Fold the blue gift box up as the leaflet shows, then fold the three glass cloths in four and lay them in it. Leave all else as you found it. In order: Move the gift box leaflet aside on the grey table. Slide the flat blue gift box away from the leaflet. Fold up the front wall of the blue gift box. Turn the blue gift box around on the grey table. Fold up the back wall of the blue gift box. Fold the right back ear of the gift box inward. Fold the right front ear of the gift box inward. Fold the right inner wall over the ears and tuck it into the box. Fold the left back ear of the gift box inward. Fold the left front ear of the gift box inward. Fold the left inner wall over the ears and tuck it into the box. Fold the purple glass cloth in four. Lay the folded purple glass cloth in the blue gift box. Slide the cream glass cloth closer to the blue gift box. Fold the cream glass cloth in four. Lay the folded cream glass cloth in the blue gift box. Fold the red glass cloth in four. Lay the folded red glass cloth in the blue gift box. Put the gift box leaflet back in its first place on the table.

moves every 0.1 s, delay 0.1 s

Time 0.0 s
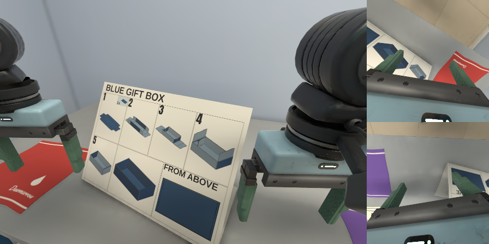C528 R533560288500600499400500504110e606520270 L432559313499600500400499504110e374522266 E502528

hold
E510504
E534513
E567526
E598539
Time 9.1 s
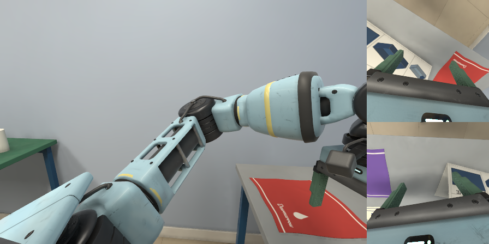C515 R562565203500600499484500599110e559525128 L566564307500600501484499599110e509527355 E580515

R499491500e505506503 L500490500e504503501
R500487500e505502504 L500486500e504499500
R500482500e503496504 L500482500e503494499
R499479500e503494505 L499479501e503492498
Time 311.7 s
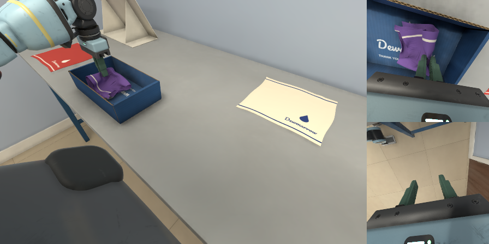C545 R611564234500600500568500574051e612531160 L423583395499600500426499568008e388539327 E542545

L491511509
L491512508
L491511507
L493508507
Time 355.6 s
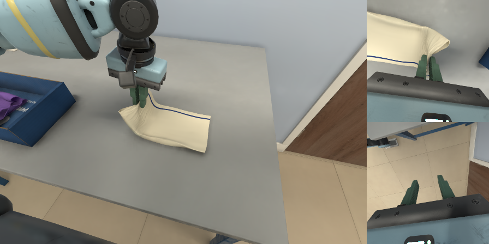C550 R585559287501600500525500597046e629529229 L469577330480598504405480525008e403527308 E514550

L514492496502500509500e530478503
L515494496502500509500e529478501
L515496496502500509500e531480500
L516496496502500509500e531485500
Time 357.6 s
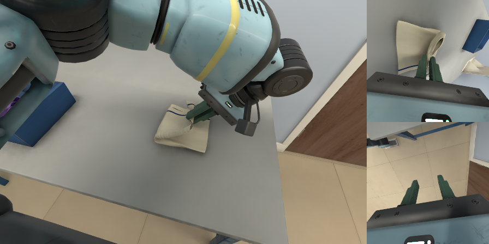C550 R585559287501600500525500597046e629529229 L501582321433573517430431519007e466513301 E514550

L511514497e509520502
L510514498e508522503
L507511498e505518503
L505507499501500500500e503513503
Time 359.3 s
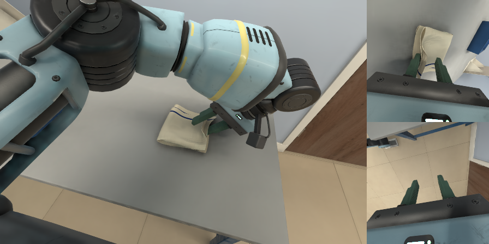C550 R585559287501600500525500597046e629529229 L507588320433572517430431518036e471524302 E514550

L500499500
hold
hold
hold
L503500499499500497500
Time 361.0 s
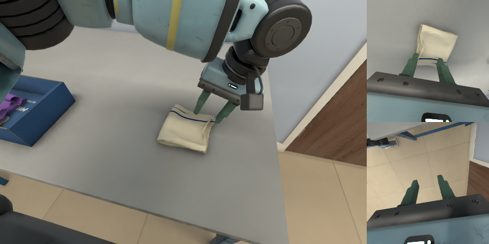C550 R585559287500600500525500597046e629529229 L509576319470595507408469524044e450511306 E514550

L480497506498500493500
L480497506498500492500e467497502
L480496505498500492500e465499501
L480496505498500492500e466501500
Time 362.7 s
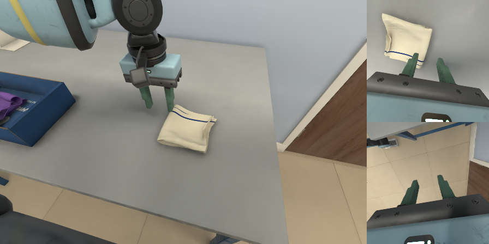C550 R585559287501600500525500597046e629529229 L482577326504600498403504525044e405517307 E514550

L502508500
L503513500500501500500
L504516500
L504517500
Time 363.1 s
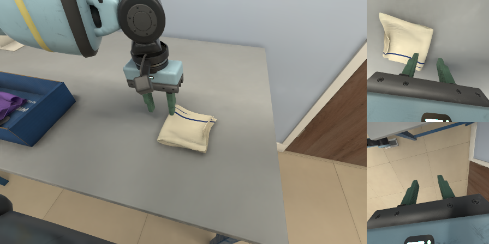C550 R585559287501600500525500597046e629529229 L483581326504600498404504526044e406519307 E514550

L503516500
L502517500e502505502
L501516500500501500500e503505502
L501513500e502506502
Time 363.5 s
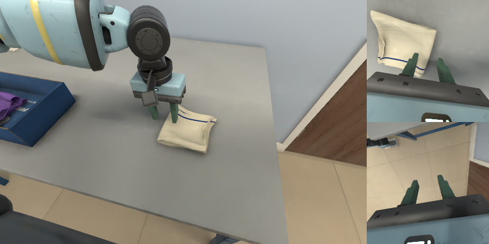C550 R585559287501600500525500597046e629529229 L484589326504600498404504526044e408522309 E514550

L501509500e500504501
L501504500
hold
hold
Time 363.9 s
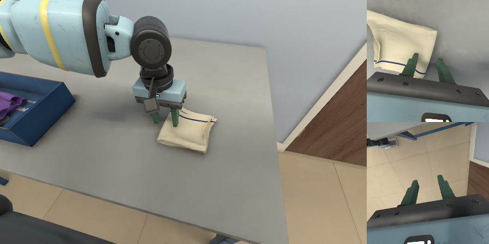C550 R585559287501600500525500597046e629529229 L485592326504600498404504527044e408524309 E514550

L500500500
L500502500
L500503500
L500504500
L500504500
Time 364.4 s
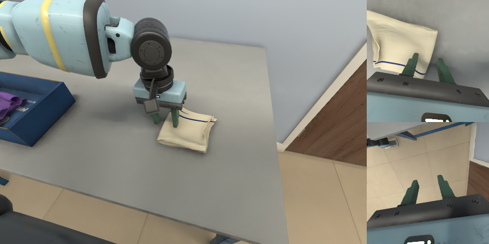C550 R585559287501600500525500597046e629529229 L485593326504600498404504527044e408524309 E514550

L500504500
L500504500
L501504499
L503505499500500500496
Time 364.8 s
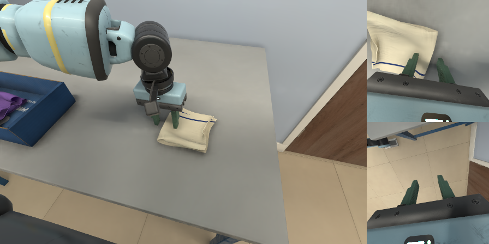C550 R585559287501600500525500597046e629529229 L485594326504600499404504527044e409525309 E514550

L504504499
L504504498499500500490
L503504498
L502504499500500500494
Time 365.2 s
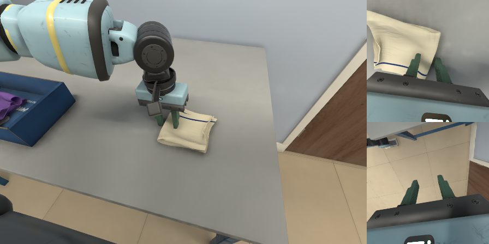C550 R585559287501600500525500597046e629529229 L486594326505600498404505527034e409525310 E514550

L503504499
L502504499499500501494
L503504499
L502504499500500501494
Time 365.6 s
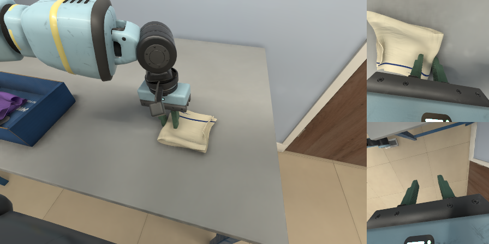C550 R585559287501600500525500597046e629529229 L487594325505600498404505527022e410525310 E514550

L503504499
L502504499500500500493
L503504498
L503504498499500501494
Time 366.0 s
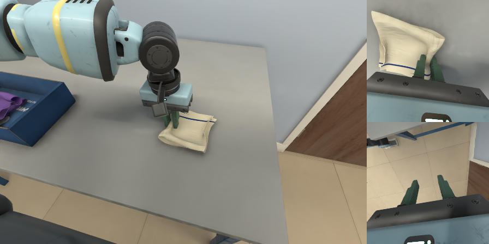C550 R585559287501600500525500597046e629529229 L488594325505600499404505527013e412525310 E514550

L503504499
L503504499500500500495
L502504499500500500495
L501504499499500500495
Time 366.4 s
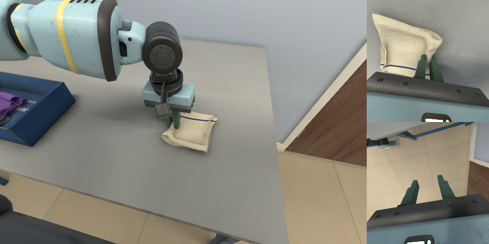C550 R585559287501600500525500597046e629529229 L490594325505600499404505527010e413525311 E514550

hold
L500503500
hold
L500504500
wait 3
L500498500
L500495500
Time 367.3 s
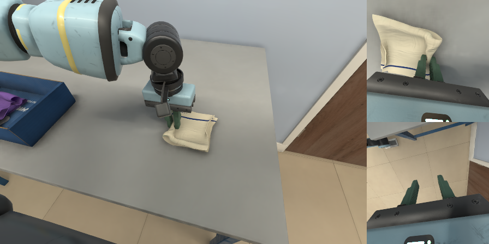C550 R585559287501600500525500597046e629529229 L490594325505600498404505527010e413525311 E514550

L500490500501499501500
L501485499
L503484498501500501500
L504484499
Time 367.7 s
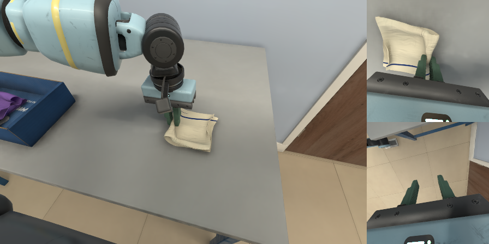C550 R585559287501600500525500597046e629529229 L490589324504600499404504526009e413523310 E514550

L504484499500499502500
L504484498500499502500
L505484498
L504484499501499502500e506489498
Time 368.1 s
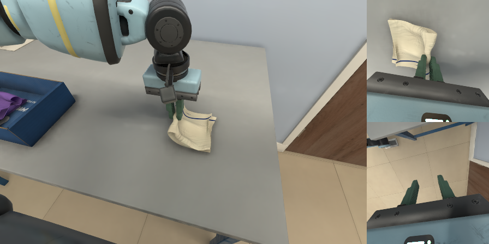C550 R585559287501600500525500597046e629529229 L492582323501600499403501526009e416519310 E514550

L502484499e505487497
L501483499
L500484499
L499484499
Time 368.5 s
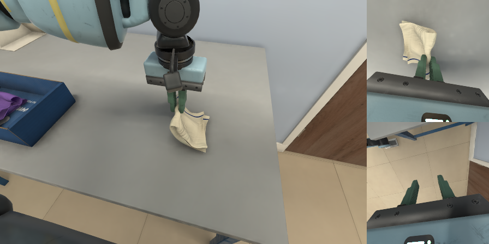C550 R585559287501600500525500597046e629529229 L493575323500600500403499525009e417515309 E514550

L499483500
L499483500
L499483500
L499484499
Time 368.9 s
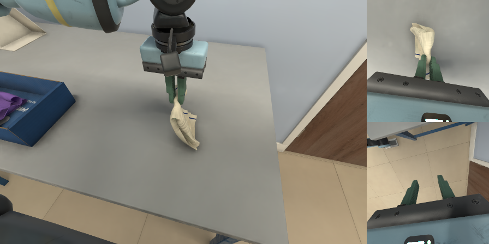C550 R585559287501600500525500597046e629529229 L493568323500600500403500525009e417512308 E514550

L499488500
L499492500
L500496500
hold
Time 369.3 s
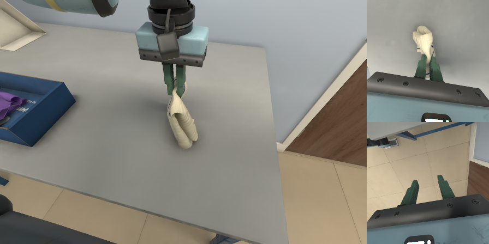C550 R585559287501600500525500597046e629529229 L492562323500600500403500525009e417510307 E514550

hold
hold
hold
hold
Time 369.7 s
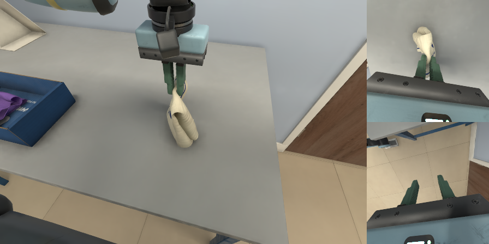C550 R585559287501600500525500597046e629529229 L492562323500600500403500525009e417510307 E514550

hold
hold
hold
hold
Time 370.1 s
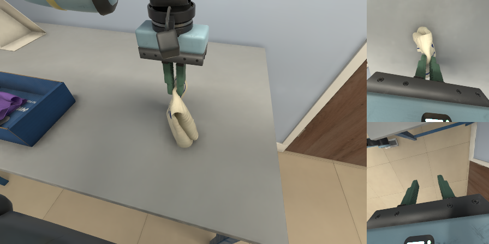C550 R585559287501600500525500597046e629529229 L492562323500600500403500525009e417510307 E514550

E504500
E524497
E554494
E581491
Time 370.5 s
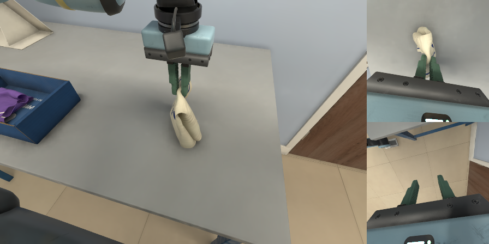C550 R588559282501600500530500595046e629529222 L497562323500600500404500530009e421510311 E517550

E590490
E577491
E548494
hold
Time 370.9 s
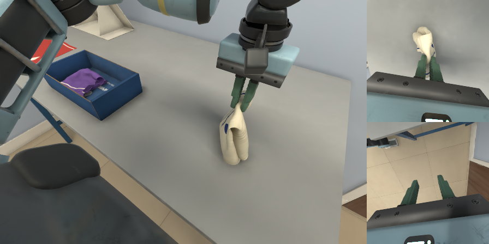C547 R600560247501600500561500579046e618530176 L529563316500600500421500561009e453511331 E537547

hold
hold
hold
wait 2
L495494504
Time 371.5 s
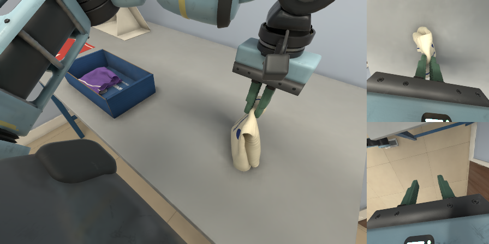C547 R600560242501600500565500576046e615530170 L533563314500600500424500565009e458511333 E540547

L489489508e488493500
L483484511
L479480514
L478479516
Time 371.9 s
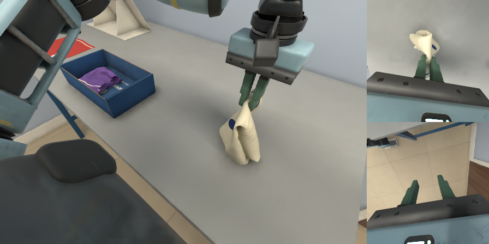C547 R600560242500600500565500576046e615530170 L529559317500600501424500565009e453509333 E540547

L478479516
L476481516501501501500
L474485516502500501500e476496500
L472489517503500501500e475496499
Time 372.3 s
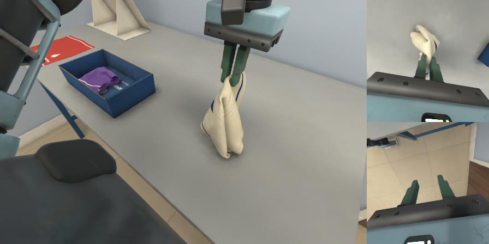C547 R600560242500600500565500576046e615530170 L519550325500600501424499565009e443507334 E540547

L470493517503500502500
L470495517504500502500
L470495517504500502500
L470494517504499502500
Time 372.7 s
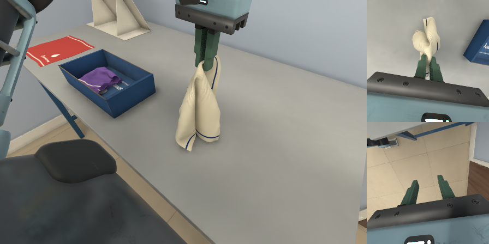C547 R600560242500600500565500576046e615530170 L506546332498600505424495565009e432507334 E540547

L470494517504499502500
L469495517504500502500e475502496
L469495516504500502500e475504496
L470494517504500502500e479511499
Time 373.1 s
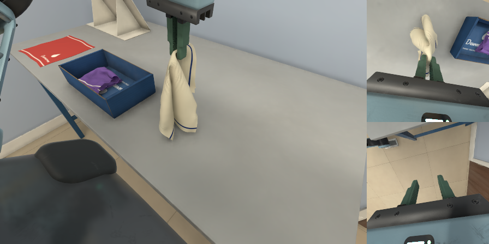C547 R600560242500600500565500576046e615530170 L492543340495599511424489564009e421509334 E540547

L470495517504500502500e479513499
L470496517504500502500
L470497517
L470499518501499501500
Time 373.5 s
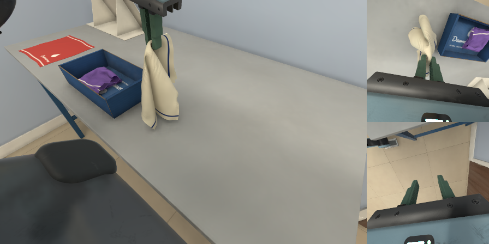C547 R600560242500600500565500576046e615530170 L479541347493598517424484563009e411514333 E540547

L470500518
R500500500 L471501518
L471501518e480507492
L471501518e480503490
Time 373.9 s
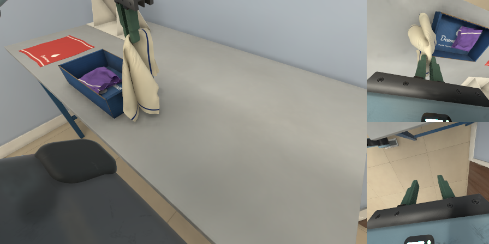C547 R600560242500600500565500576046e615530170 L466541355492598518424483563009e402519331 E540547

L471501518e481506491
L472504518500500500500e484509493
L474509517498500500500
L481517512494500499500
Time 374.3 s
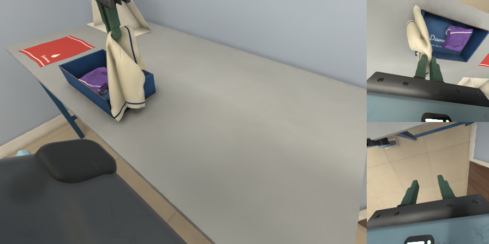C547 R600560242501600500565500576046e615530170 L453542363492598517424483563009e393522327 E540547

L489526506491500498500e494517500
L497531501491501497500e495520501
L503532498492500496500e495518500
L506525495495500496500
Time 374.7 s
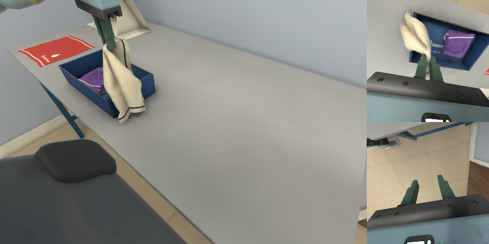C547 R600560242500600500565500576046e615530170 L448553367495600506424493565009e390529327 E540547

L506516495497500497500
L503507497
L501503499
hold
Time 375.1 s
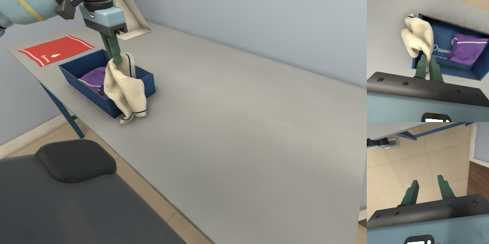C547 R600560242501600500565500576046e615530170 L450560365499600500424499565009e389532326 E540547

hold
hold
hold
hold
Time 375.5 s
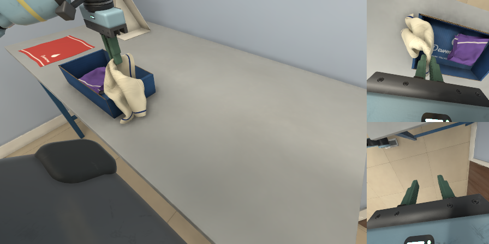C547 R600560242501600500565500576046e615530170 L450561365499600500424499565009e389532326 E540547

hold
hold
L500499500
L501493500502500500500
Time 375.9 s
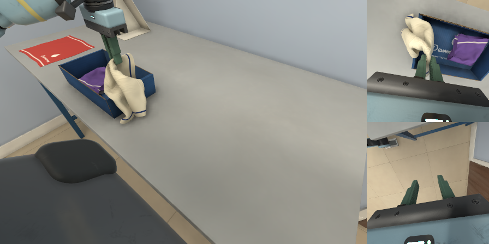C547 R600560242501600500565500576046e615530170 L450561365499600500424499565009e389532326 E540547

L502486500504500501500
L504478499506500502500
L505473499507500502500
L507471499507499502500
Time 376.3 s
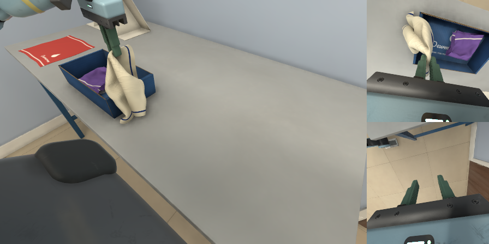C547 R600560242501600500565500576046e615530170 L451553365498600507424494565009e390531327 E540547

L509472498507499502500e510483503
L512474496507500502500e510478501
L515476494506500502500e511478501
L519478494505500501500e514479502
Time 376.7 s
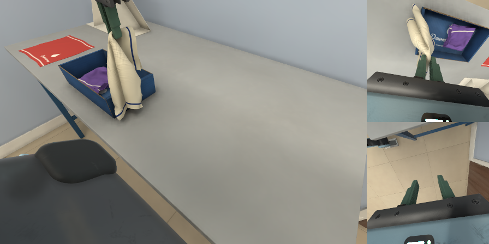C547 R600560242501600500565500576046e615530170 L456541363495598518424484563009e394523328 E540547

L521481493504500501500e516481503
L523485491e517485504
L525488489e518485504
L525493488499500499500e518488504
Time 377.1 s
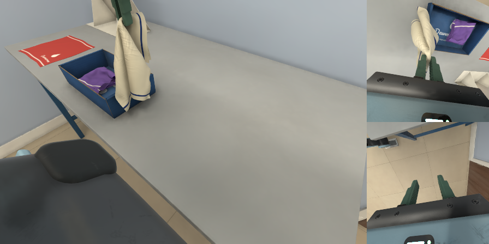C547 R600560242501600500565500576046e615530170 L465533360493597523424480562009e401515329 E540547

L526496487498500499500e519492505
L527498486497500499500
L528498487497501498500
L528498487497501498500
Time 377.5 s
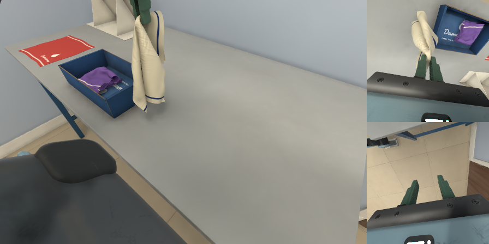C547 R600560242501600500565500576046e615530170 L477531354495598520424483562009e410511331 E540547

L527498486497500499500
L527498487497500499500
L527498487497501498500
L527498487497501498500
